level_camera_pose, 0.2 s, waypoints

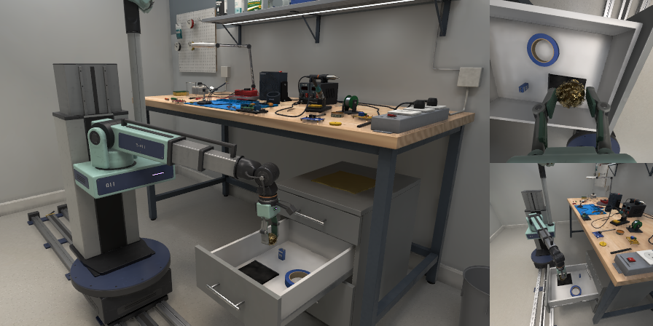R 89 576 1079, 7 100 -2, -60 2 -80, 51. Camera 796, 0 27 96, 100 0 0
R522644520507600498440502420051

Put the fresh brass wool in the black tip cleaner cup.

R519630531510599498448504415034
